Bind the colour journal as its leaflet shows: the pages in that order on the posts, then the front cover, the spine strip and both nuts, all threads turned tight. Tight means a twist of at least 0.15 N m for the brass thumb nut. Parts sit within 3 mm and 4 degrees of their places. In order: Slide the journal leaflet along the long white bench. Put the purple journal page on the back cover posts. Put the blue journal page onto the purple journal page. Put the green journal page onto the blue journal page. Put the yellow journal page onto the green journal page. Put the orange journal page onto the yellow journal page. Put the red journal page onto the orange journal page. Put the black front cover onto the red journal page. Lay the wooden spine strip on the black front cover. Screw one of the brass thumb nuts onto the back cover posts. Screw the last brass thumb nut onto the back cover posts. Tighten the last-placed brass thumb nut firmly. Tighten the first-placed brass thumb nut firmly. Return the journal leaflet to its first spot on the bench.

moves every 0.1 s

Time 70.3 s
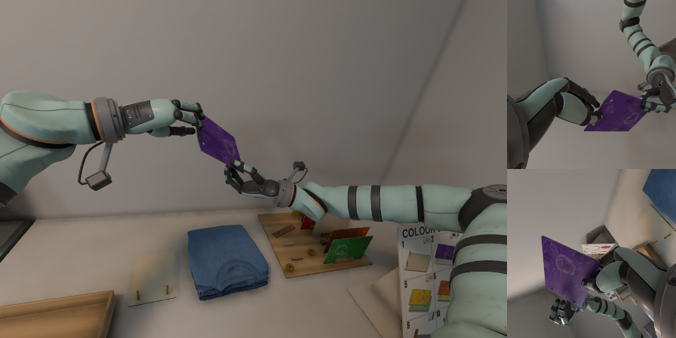C524 R496545355430430487429568519000t513534604i517544605m503543605e597530312 L477525345549536579427567515008t513471605i518451606m503449605e429553250 E460515

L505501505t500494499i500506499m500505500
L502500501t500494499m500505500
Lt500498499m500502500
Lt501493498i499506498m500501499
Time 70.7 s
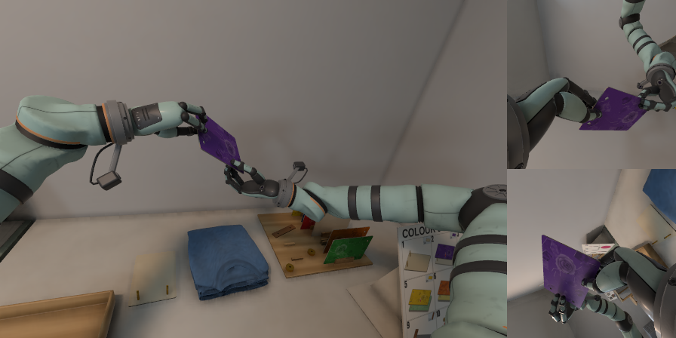C524 R496545355430430487429568519000t513534604i517544605m503543606e597530312 L479526348549536579428568514000t513467605i518456606m503455606e431552251 E460515

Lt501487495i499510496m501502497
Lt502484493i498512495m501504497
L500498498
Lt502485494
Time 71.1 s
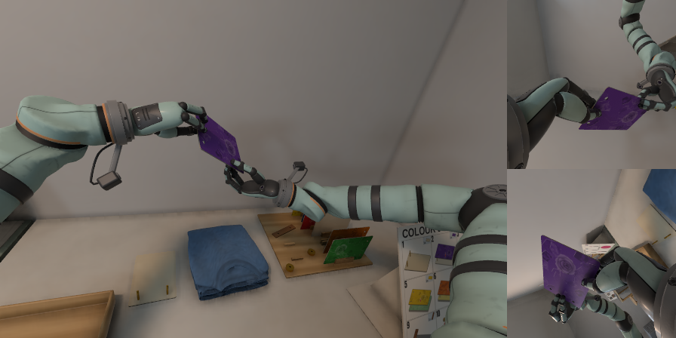C524 R496545355430430487429568519000t513534604i517543605m503543606e597530312 L479526348549536579428567514000t513465604i516456606m504455604e431552251 E460515

hold
R500498498
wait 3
Rt500513495
hold
hold
R500497498t500507498i500495498m500498499 L500498497
Rt501500500i500500501m500499500 L500497497
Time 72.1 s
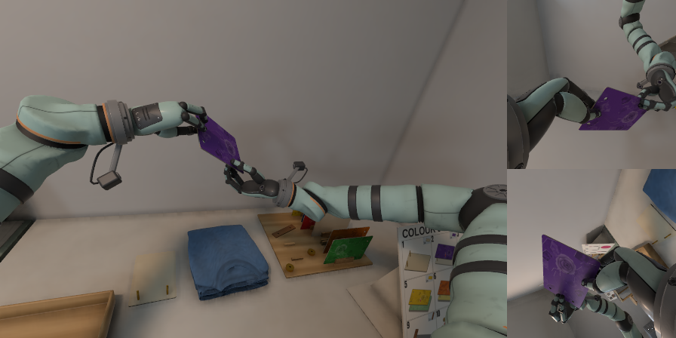C524 R496544355429430487429568519000t512533604i517544605m503543606e597530312 L479526348549536579428568514000t512466604i515456606m504455604e431552251 E460515

R501497498t500499500i500501500m500501500 L499496497
R502498499t500499500i500502500m500502500 L499497497500500501500
R508504500t500498499i500502499m500503499 L499500496501500503500
R515512501t500498500i500503500m500503500 L498506496502501506500t502485494i501513495m500503499
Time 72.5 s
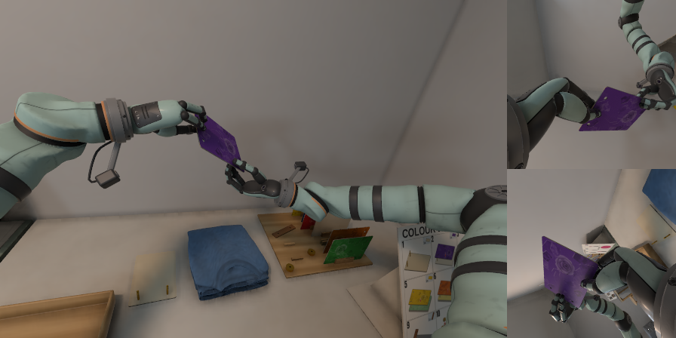C524 R498545355430430486429568519001t513531604i517546605m503545606e597530311 L479526347548536580426566515000t512466604i515456606m504455604e431551251 E460515

R522518504498501502500t500492500i500509500m500510500 L496517495504502513500
R525521507496503505500t500493500 L494527493506503520500
R524518510492505510500i501506500m501507500 L493534491507504525500t501485495
R523514514487508515500t500498500i501503499 L491537491508505528500
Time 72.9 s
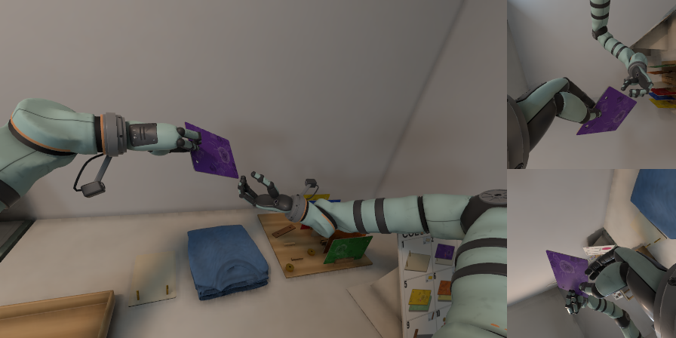C524 R506553358433426492426565518015t513525604i517554606m503553606e598532311 L477535346542541581414547521000t513466604i514456606m504457604e427551250 E460515

R521512516485510518500i501501500 L491537491508505528500
R521511517484511520500 L492537492507504528500e494502497
R520510517482511521500 L492538491507504528500e493502496
R520509517482511521500i500499500 L492538491507505528500e492500495
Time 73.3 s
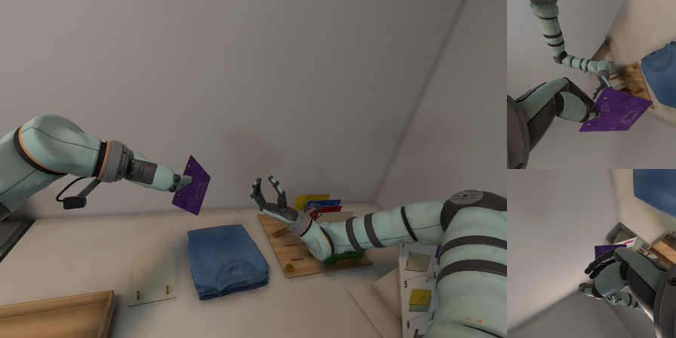C524 R518559368460412524412544516018t513524604i518555605m504555606e594535316 L472555343527547584405499531000t512466605i514457606m504456605e423553247 E460515

R520508517483511521500 L492537491507505528500
R519508517482511521500 L492538491507504528500
R519508518482511520500e490506508 L492538492507504527500t501485494m500504498
R519507518482510520500 L492539492507504527500
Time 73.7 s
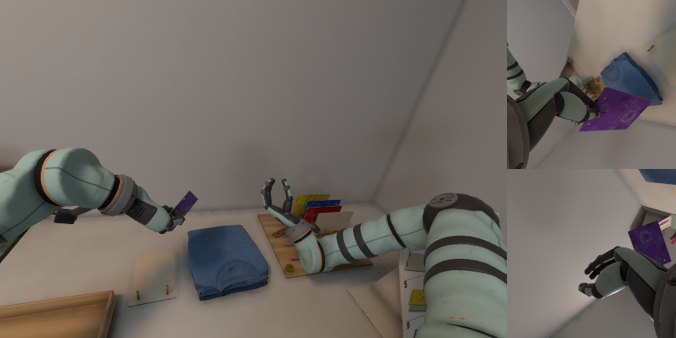C524 R528564378492415551405522522018t513524604i518554605m504555606e591539319 L468573340513546588417457534000t512466605i514457606m504456605e418553244 E460515

R519506518482510521500 L492539491508504528500
R519507518482511521500 L492538491508505528500
R519506518482511521500 L492538491507505528500
R519506519482511521500 L491539492507504528500
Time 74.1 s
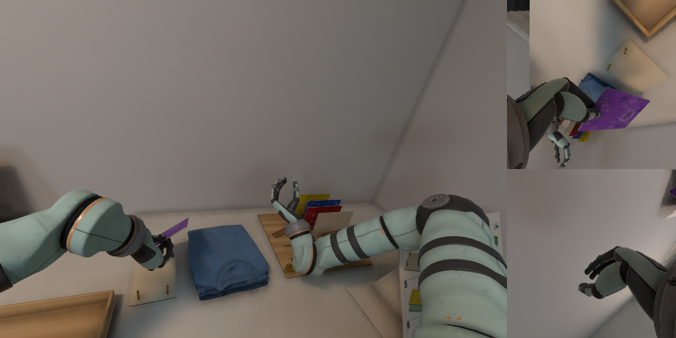C524 R538568387525434571406501534018t513524604i518554605m504555606e590540320 L464590337501538592445423532000t511466605i514456606m504456605e416552243 E460515

R520506519482511521500 L492539492507504527500
R520505519482511521500 L492539492507504526500
R519504520482511521500 L493538492507503524500
R519504520482510521500 L494535493506502519500
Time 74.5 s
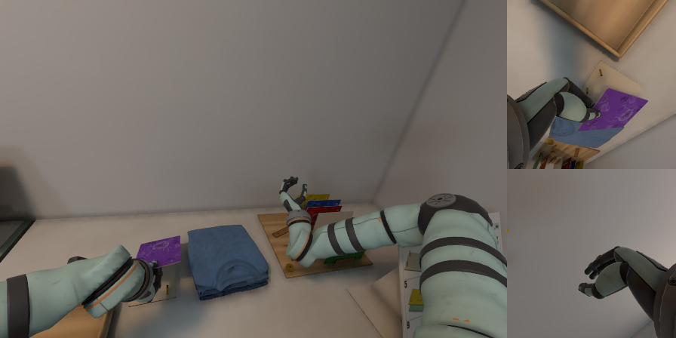C524 R548573397553466578416486552018t513524604i518554605m504555606e590539319 L460608335494527596482405525000t511466605i514457606m504456605e418554244 E460515

R520504520482510521500 L496527495503501512500
R521504521482511521500 L498518497501500506500
R521504521482511521500e497492500 L500508498
R521504521483510521500
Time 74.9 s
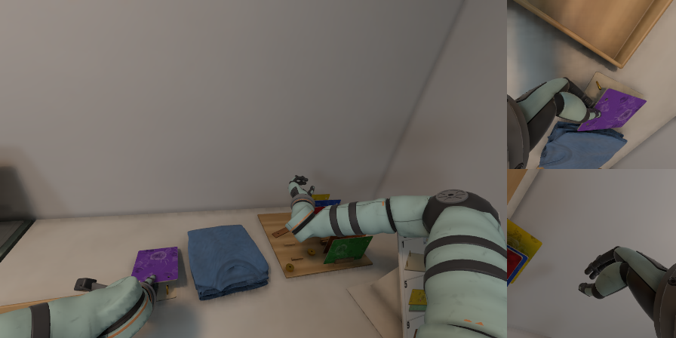C524 R558578407570506571431479569018t513524604i518554605m504555606e590537318 L459617334492523597493403523000t511466605i514457606m504456604e420558245 E460515

R521503521483510521500
R521504522482510521500
R522504522482510521500
R522504522483510521500
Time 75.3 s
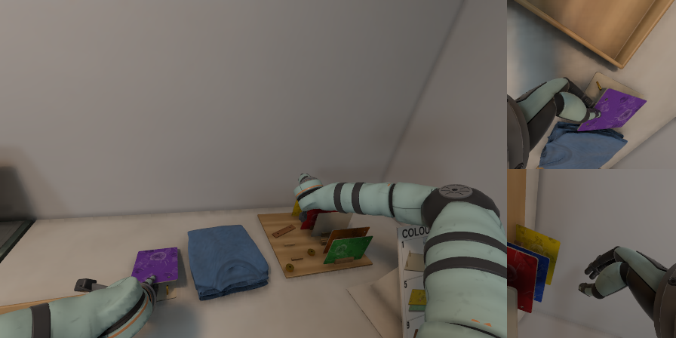C524 R568582416573544553450482585018t513524604i518554605m504555606e589535319 L459617334492523597493403523000t511466605i514457606m504456604e420558245 E460515

R521505522483510520500
R520507520485509518500
R516512515490506514500
R513518509494503509500
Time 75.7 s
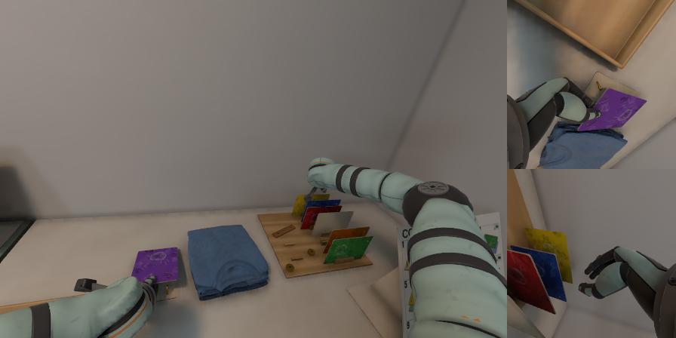C524 R576587424565569532465490593018t513524604i518554605m504555606e583537323 L459617334492523597493403523000t511466605i514457606m504456604e420558245 E460515

R509519504
R505515501500500501500
R502507499
hold
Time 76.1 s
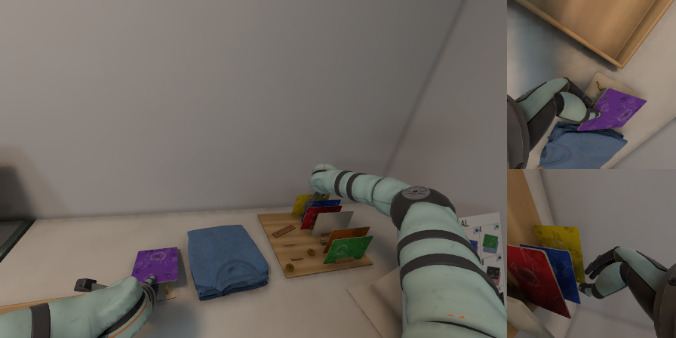C524 R579596426561574528467492594018t513524604i518554605m504555606e581541324 L459617334492523597493403523000t511466605i514457606m504456604e420558245 E460515

hold
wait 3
L500499499
L500499500
hold
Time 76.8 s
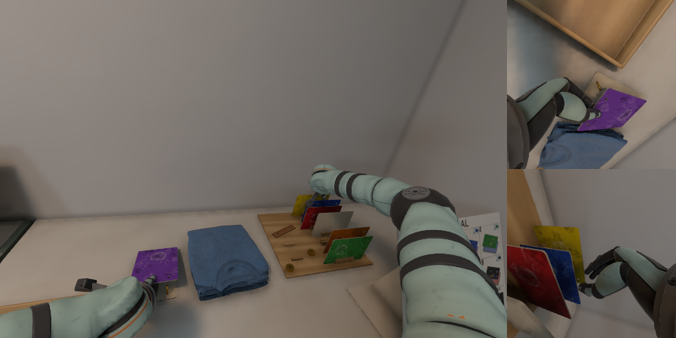C524 R579596426561574528467492594018t513524604i518554605m504555606e581541325 L459617334492523597493403523000t511466605i514457606m504456604e420558245 E460515

Lt500486494
hold
hold
R501505498t500504500i500495500m500494500 L500500497499500500500
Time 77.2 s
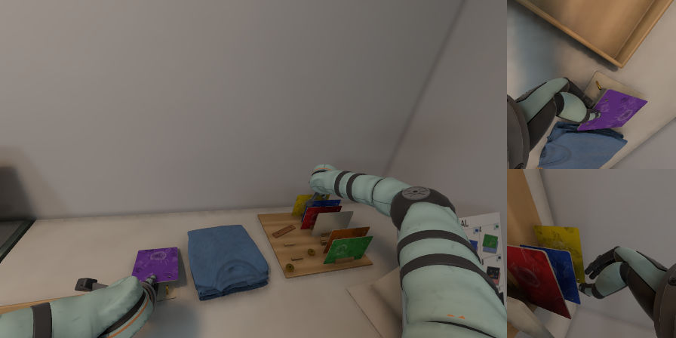C524 R579596426561574528467492594018t513524604i518554605m504555606e581541325 L459617334492523597493403523000t511466605i514457605m504456604e420558245 E460515

R502512499e491506505 L500503495
R503516499t500504500i500495500m500494499 L500505494498499499500
R504515499t500504500i500494499m500494499 L499505494497499499500
R503510499t500504500i500494500m500494500 L500503495496499499500
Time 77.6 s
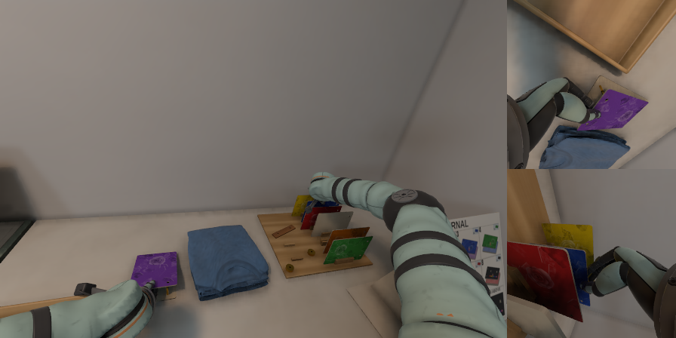C524 R580603427561574528467492594007t513528604i518549605m504548605e579544326 L459620332491527596492404526000t511466604i514457605m504456604e420559245 E460515

R502504499t500504500i500495500 L500501497495499499500
Rt500504500i500495500m500496500 L500500498495500498500
Rt500504500 L499499498494500498500
Rt500502499i500498499 L499500498494500498500
